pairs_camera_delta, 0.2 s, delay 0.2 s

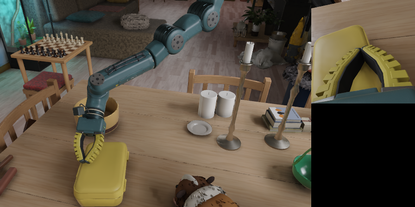R -211 174 741, -8 91 -41, -100 -6 6, 0. Base. Camera 632, 1 -84 -54

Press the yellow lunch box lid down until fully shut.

position x=+1 y=-26 z=-11 rotation rx=+1.2 ry=+0.4 rz=-0.7 grip=+40 | base forward=+0 left=+0 turn_left=+0.0
